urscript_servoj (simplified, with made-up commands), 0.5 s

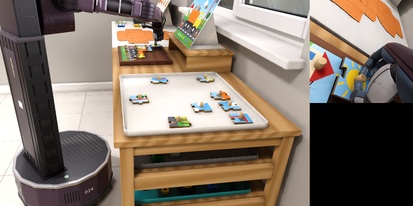R joints 79 29 -95 68 86 -39 -3, 630 -71 776, 2 1 -100, 74 67 2, 3, tips 15 27 90, 16 48 91, 6 38 54, -8 35 48, -18 34 44. Torso joints 557. Base. Camera -492 -1239 1161, 63 65 -43, 73 -69 2
servoj([1.3856, 0.5045, -1.6581, 1.1858, 1.5084, -0.6826, -0.0575])
rq_move(245)
set_thumb([0.015, 0.027, 0.090])
set_index([0.016, 0.048, 0.091])
set_middle([0.006, 0.038, 0.054])
set_ring([-0.008, 0.035, 0.048])
set_little([-0.018, 0.034, 0.044])
set_torso([0.557])
set_base([0.000, 0.000, 0.0000])

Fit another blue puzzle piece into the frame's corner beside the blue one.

servoj([1.3699, 0.4967, -1.6568, 1.1709, 1.5048, -0.6715, -0.0663])
rq_move(255)
set_thumb([0.015, 0.031, 0.089])
set_index([0.016, 0.045, 0.090])
set_middle([0.006, 0.037, 0.055])
set_little([-0.018, 0.035, 0.043])
set_base([0.000, 0.000, -0.0001])
